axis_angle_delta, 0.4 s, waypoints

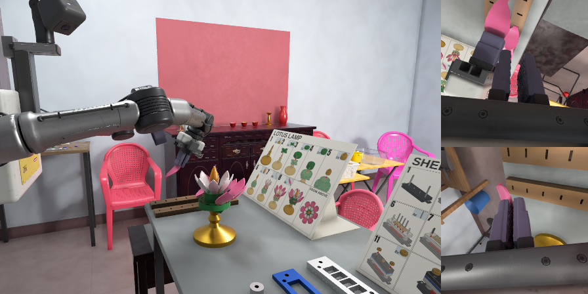R 540 49 944, -48 0 -87, 87 10 -48, 4. L 480 100 1021, 27 -23 -94, -7 96 -25, 12. Base. Camera 302 -934 1178, 37 91 -17, 93 -38 0

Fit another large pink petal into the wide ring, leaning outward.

right position: -2.1 -8.0 3.2; rotation: 0.45 -0.22 0.86 37.0; gripper: 0.0
left position: 0.0 -0.2 -0.1; rotation: -0.14 -0.99 0.06 0.3
base: 0.0 -0.1 0.0
